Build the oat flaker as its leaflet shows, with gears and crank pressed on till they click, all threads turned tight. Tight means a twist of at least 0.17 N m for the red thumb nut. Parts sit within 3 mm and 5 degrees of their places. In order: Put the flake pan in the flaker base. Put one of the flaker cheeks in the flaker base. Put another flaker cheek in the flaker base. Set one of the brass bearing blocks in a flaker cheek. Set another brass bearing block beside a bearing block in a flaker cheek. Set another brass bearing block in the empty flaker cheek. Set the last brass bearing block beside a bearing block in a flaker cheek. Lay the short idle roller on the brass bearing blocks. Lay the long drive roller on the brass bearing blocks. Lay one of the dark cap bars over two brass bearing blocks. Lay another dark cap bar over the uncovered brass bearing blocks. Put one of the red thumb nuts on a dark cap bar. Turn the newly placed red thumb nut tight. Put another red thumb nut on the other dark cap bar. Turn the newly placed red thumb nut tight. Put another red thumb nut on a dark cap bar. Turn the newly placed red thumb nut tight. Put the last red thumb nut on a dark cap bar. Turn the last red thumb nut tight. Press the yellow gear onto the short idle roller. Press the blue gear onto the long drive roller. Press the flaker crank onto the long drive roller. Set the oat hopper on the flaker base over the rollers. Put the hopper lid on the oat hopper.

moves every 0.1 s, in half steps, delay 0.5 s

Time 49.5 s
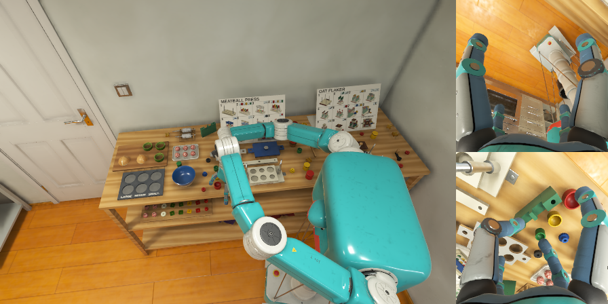C550 R487769457501600500401501511030t500478623i571500623m500522623r429500623e559717467 L492699376500600500517500599126t500573623i573500623m500427623r427500623e517660310

hold
R501506502
R501518502
R502530499
R502538499
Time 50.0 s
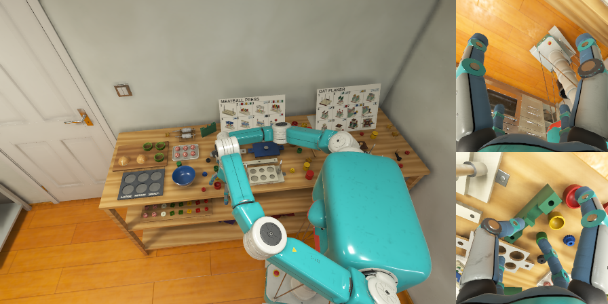C550 R485776457500600500402500518030t500478623i571500623m500522623r429500623e558719465 L492699376500600500517500599126t500573623i573500623m500427623r427500623e517660310

R503536500
R502530499
R500522497
R502512499
hold
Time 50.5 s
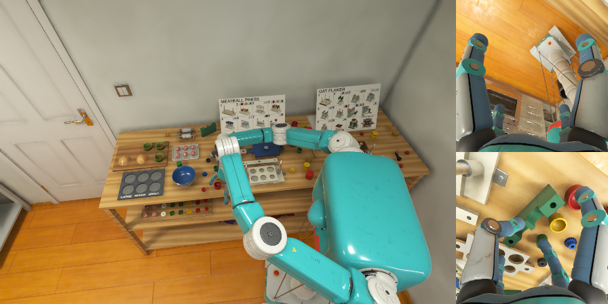C550 R485780457500600500402500518030t500478623i571500623m500522623r429500623e557721464 L492699376500600500517500599126t500573623i573500623m500427623r427500623e517660310

hold
hold
R506498501
R507498503
hold
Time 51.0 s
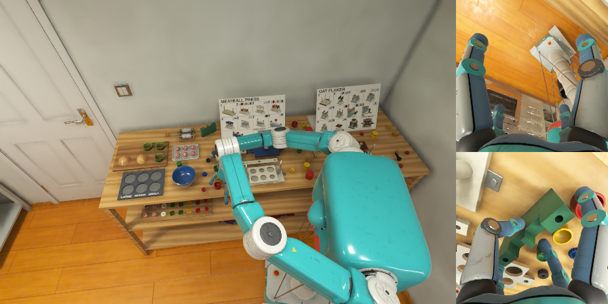C550 R485788457500600500402500518030t500478623i571500623m500522623r429500623e557724461 L492699376500600500517500599126t500573623i573500623m500427623r427500623e517660310

hold
hold
Rt500507500i493500501m500493500r506500500
hold
Ri493500500m500494500r506500500
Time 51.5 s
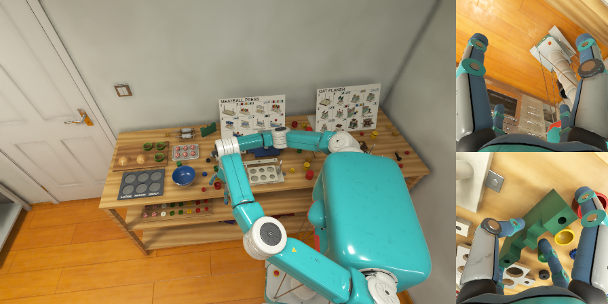C550 R486788458500600500402500518030t500478623i571500623m500522623r429500623e558724462 L492699376500600500517500599126t500573623i573500623m500427623r427500623e517660310

Ri493500500r507500500
hold
Ri496500500
Ri494500500r506500500
Ri492500500r509500500
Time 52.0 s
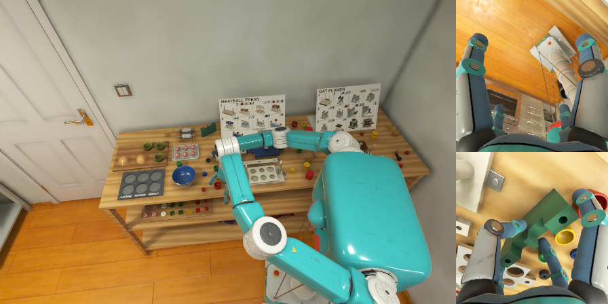C550 R486788458500600500402500518022t500483623i567500623m500518623r434500623e558724462 L492699376500600500517500599126t500573623i573500623m500427623r427500623e517660310

Ri490500500r510500500
Ri488500500r512500500
Ri486500501r514500501
Ri484500502r516500502
Rt500504500i497500501m500496500r503500501
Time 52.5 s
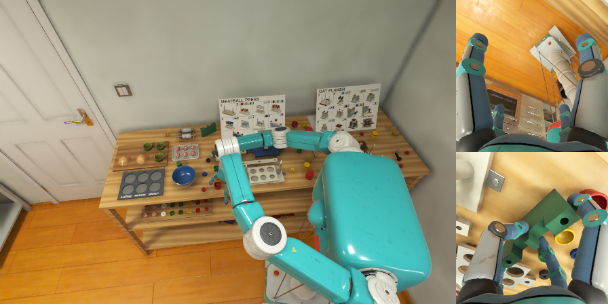C550 R486788458500600500402500518017t500485623i562500623m500515623r438500623e558724462 L492699376500600500517500599126t500573623i573500623m500427623r427500623e517660310

R503488500t500505500m500495500
R503478500t500501500m500497500
R507464503t500506496i485500502m500491495r515500502
R513450505500502500500t500512492i474500501m500482488r526500501
R525438514500506500500t500517489i465500499m500476483r534500499
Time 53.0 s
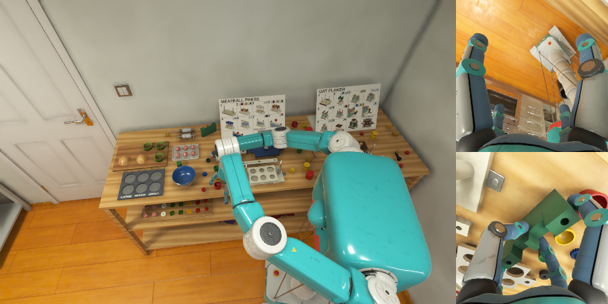C550 R486788458500600500402500518017t500485623i561500622m500515623r439500622e558724462 L492699376500600500517500599126t500573623i573500623m500427623r427500623e517660310

R534430520500508500500m500477485r534500499
R543426526500510500500t500515491e538470547
R548426527499510498500
R550424529499510498500i467500499
R550424529500512500500
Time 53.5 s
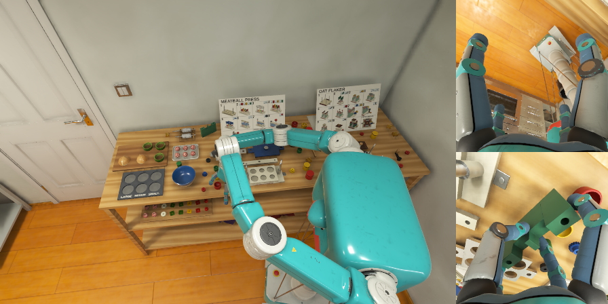C550 R487781459500600500402500519014t500487623i561500623m500513623r439500623e560722465 L492699376500600500517500599126t500573623i573500623m500427623r427500623e517660310

R551426530500512500500
R551426530500510500500
R544430528500510500500e538458530
R539440524500510500500e534448527
R529454517e525460519
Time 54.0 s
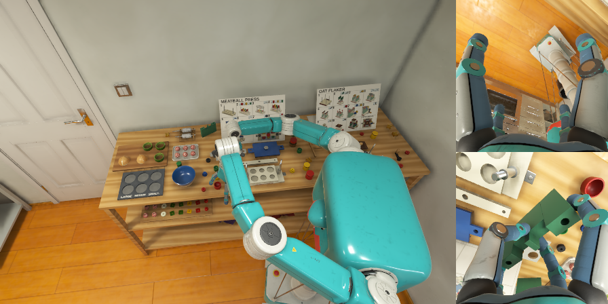C550 R498762465500600500404500527012t500487622i561500623m500513623r439500623e570714477 L492699376500600500517500599126t500573623i573500623m500427623r427500623e517660310

R520470511499504498500e517478510
R511486505
R504494502
hold
L502496499
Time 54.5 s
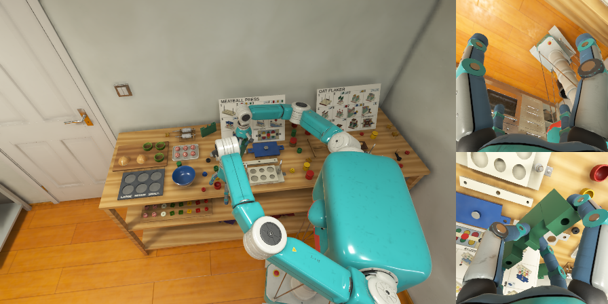C550 R511744473500600500407500537012t500487622i561500623m500513623r439500623e581703486 L492699376500600500517500599126t500573623i573500623m500427623r427500623e517660310

Rt500514492m500478486r533500499
B499500496
B498500488
R504496499 B498500478
R508496501 B497500468
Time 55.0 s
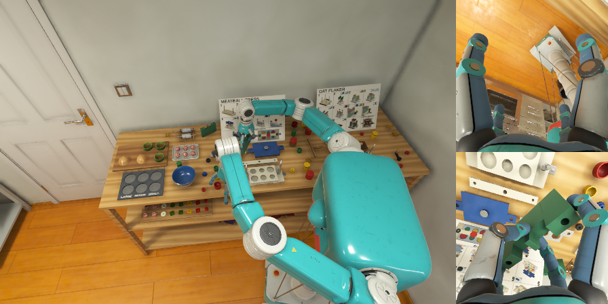C550 R513741475501600500408501539012t500487622i561500623m500513623r439500623e583700487 L492699376500600500517500599126t500573623i573500623m500427623r427500623e517660310

L504498502 B495498460
B494497454
L503498500 B494496446
R501496501 B493494438
L501498501 B492492431
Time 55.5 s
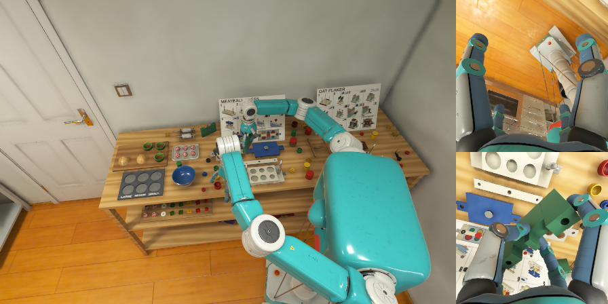C550 R518741477501600500409501542012t500487622i561500623m500513623r439500623e589700487 L494699379500600500520500598126t500573623i573500623m500427623r427500623e516660312

L501496501 B492491424
R503498500 B492488416
L502498501 B491486411
B492484406
R501496498t500513493i468500499r532500499 B493482402
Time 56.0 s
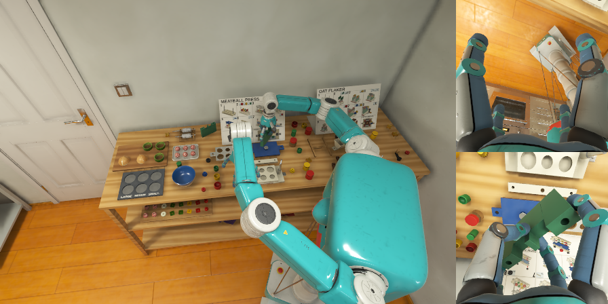C550 R546740487501600500418501557012t500487622i561500623m500513623r439500623e617700485 L505699395500600499537500593126t500573623i573500623m500427623r427500623e515660326

B493479404
B492477409
B492474410
B493472413
L501498502 B493469419
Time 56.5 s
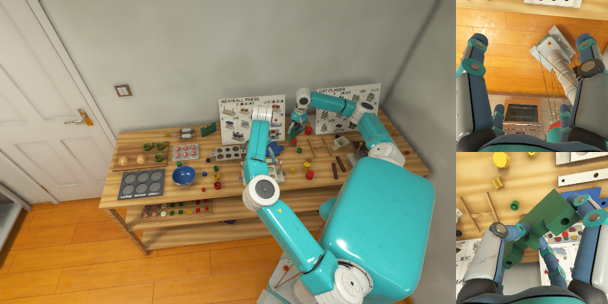C550 R589740493500600500435500576012t500487622i561500623m500513623r439500623e657700473 L525699415500600500560500580126t500573623i573500623m500427623r427500623e517660346

Rm500479487 B493467429
B494464436
R498496500 B494462443
B495459457
R496498502 L496498500 B495458467
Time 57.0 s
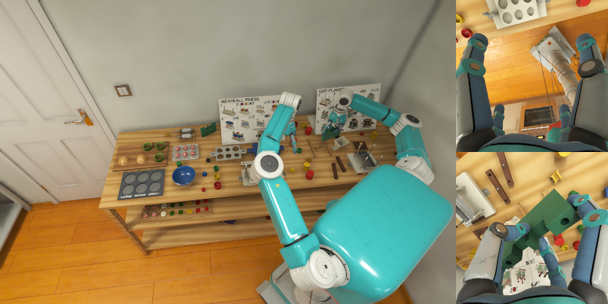C550 R637740488500600500461500592013t500487622i561500623m500513623r439500623e696700448 L553699433500600500581500558126t500573623i573500623m500427623r427500623e524660369

B495456477
B496455489
B496455491
R504496498
hold
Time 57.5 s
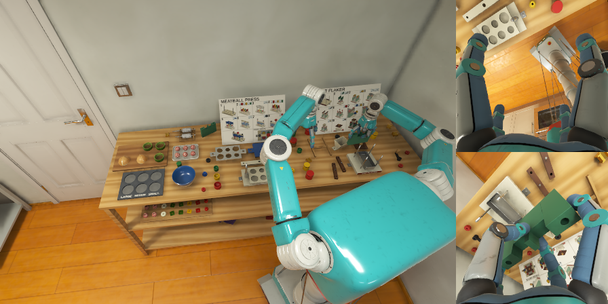C550 R669741477500600500482500598013t500487622i561500623m500513623r439500623e717700425 L575699441500600499592500540126t500573623i573500623m500427623r427500623e533660385

hold
R500496496
hold
hold
hold
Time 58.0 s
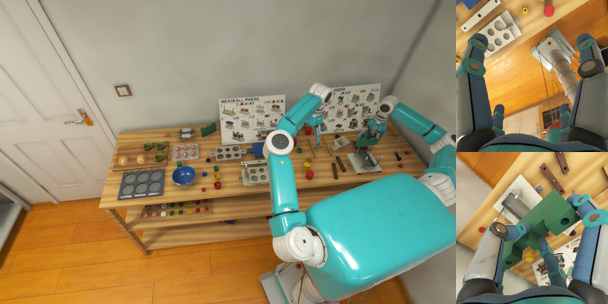C550 R676741474500600500487500599013t500487622i561500623m500513623r439500623e722700419 L580699443500600499594501534126t500573623i573500623m500427623r427500623e535660389

Rt500512494r531500499
hold
R502494496 B500500501
R500488498
R494482504i469500499m500480488e502480502
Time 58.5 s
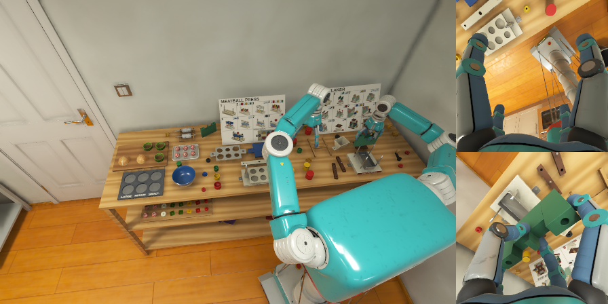C550 R674741475500600500486500599013t500487622i561500623m500513623r439500623e720700421 L579699443500600500593500536126t500573623i573500623m500427623r427500623e534660388

R508474497500508500500e508472497 L504498502
R515468489502518500500e506480498 L511492491
R507480493502532500500e502490500
R500496504500546500500e498500502 L494500500
R503508508500556500500 L494500504
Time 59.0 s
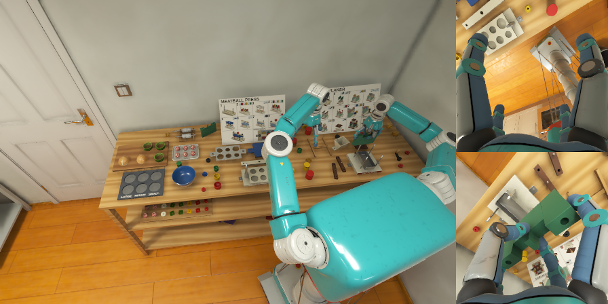C550 R673740476500600499486501599013t500487623i561500623m500513623r439500623e719700422 L578699443500600500593500536126t500573623i573500623m500427623r427500623e534660389

R508516503502562500500
R512518497502566498500
R510518497502568498500
R508520501502568500500 L498498498
R508520503502566500500
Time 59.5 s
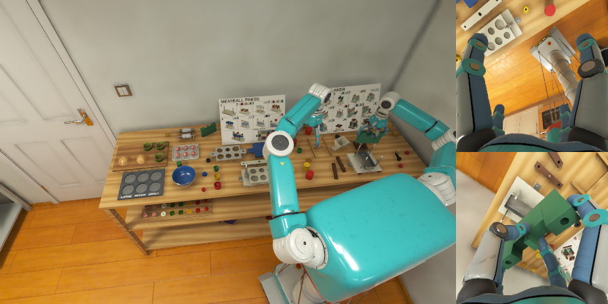C550 R676736474500600500510500600013t500487623i561500623m500513623r439500623e722696420 L579699443500600500594500535126t500573623i573500623m500427623r427500623e535660388

R510520499502566500500
R510518497502566500500
R510520499502562500500
R508522501502556500500e502506498
R506526500500544500500
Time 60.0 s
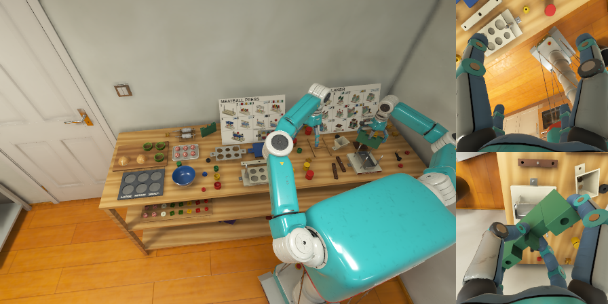C550 R678741475501600500566499575013t500487623i561500623m500513623r439500623e722699419 L579699443500600500594500535126t500573623i573500623m500427623r427500623e535660388

R504524498500530500500
R502520498500514500500
R502514498502504500500
R500506498
R500498498500500500500t500511494m500481489
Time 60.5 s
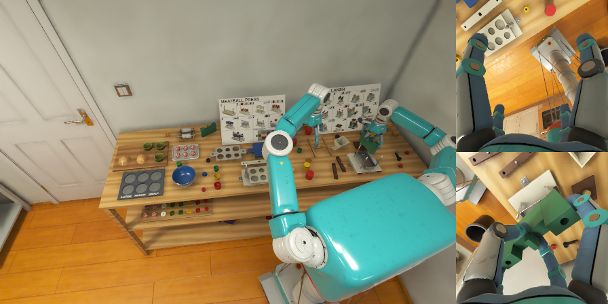C550 R680748476501600500597499525013t500487623i561500623m500513623r439500623e723702418 L579699443500600499594500535126t500573623i573500623m500427623r427500623e535660388

R500496498
hold
hold
R502500498
R502502500
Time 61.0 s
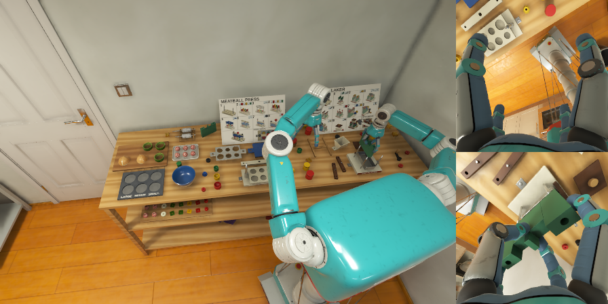C550 R681754476501600500599499511013t500487623i561500623m500513623r439500623e723704417 L579699443500600499594500535126t500573623i573500623m500427623r427500623e535660388

R502506500498500502500
R500508500
R502510500
R502512498
R500514498
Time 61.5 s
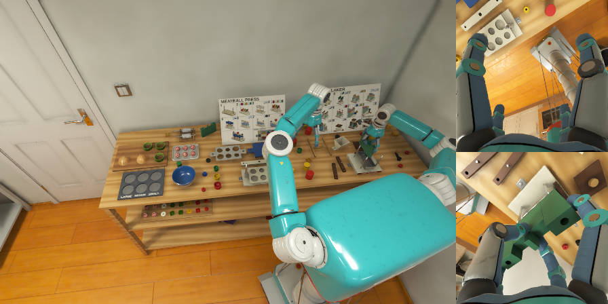C550 R681754476501600500599499511013t500487623i561500623m500513623r439500623e723704417 L579699443500600499594500535126t500573623i573500623m500427623r427500623e535660388

R500518498
R500528498
R502536498
R502540498
R500540498
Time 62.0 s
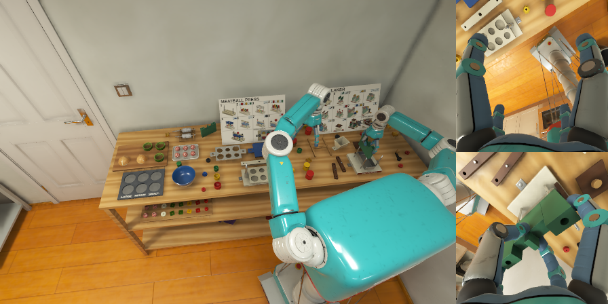C550 R681757476500600499599500511013t500487623i561500623m500513623r439500623e723706417 L579699443500600499594500535126t500573623i573500623m500427623r427500623e535660388

R500540498t500511495i470499499m500481490r530499499
R502540498
R502540498
R500538496
R500534498
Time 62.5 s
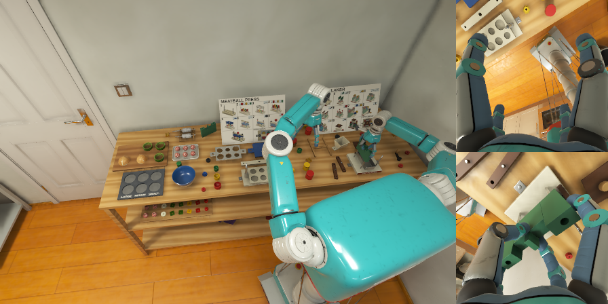C550 R681766476500600499599500511013t500487623i561500623m500513623r439500623e722710416 L579699443500600499594500535126t500573623i573500623m500427623r427500623e535660388

R502530498
R502520498
R500510498
R500502498
hold
